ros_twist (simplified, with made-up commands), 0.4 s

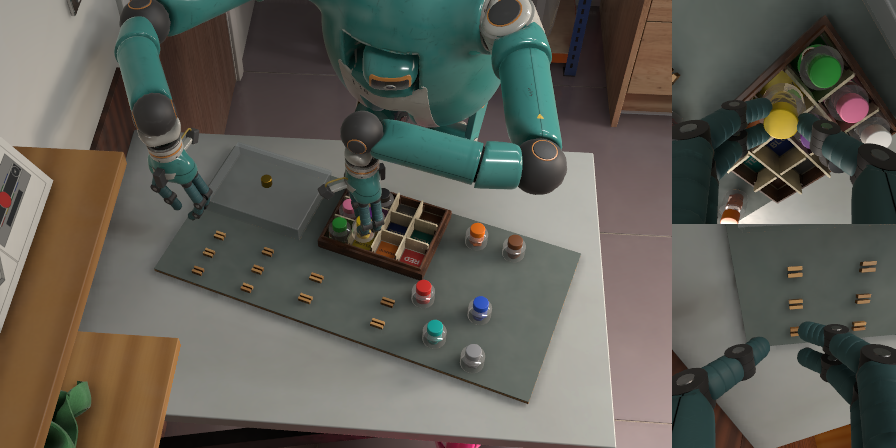R 596 -179 145, -1 8 -100, -5 100 8, 21, tips 0 -20 145, 12 19 146, -12 18 146. L 449 108 97, 0 0 -100, -66 -75 0, 18, tips 0 18 145, 12 -17 146, -12 -18 146. Base. Camera 1479 630 1577, -53 -30 -79, -45 89 -3

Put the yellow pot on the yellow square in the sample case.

right_twist: {linear: {x: 0.000, y: 0.000, z: 0.000}, angular: {x: 0.00, y: 0.00, z: 0.00}}
right_gripper: {position: 0.022}
right_thumb: {thumb_x: 0.000, thumb_y: 0.000, thumb_z: 0.000}
right_index: {index_x: 0.000, index_y: 0.000, index_z: 0.000}
right_middle: {middle_x: 0.000, middle_y: 0.000, middle_z: 0.000}
left_twist: {linear: {x: 0.000, y: 0.000, z: -0.060}, angular: {x: 0.00, y: 0.00, z: 0.00}}
left_gripper: {position: 0.004}
left_thumb: {thumb_x: 0.000, thumb_y: 0.000, thumb_z: 0.000}
left_index: {index_x: 0.000, index_y: 0.000, index_z: 0.000}
left_middle: {middle_x: 0.000, middle_y: 0.000, middle_z: 0.000}
cmd_vel: {linear: {x: 0.000, y: 0.000}, angular: {z: 0.000}}
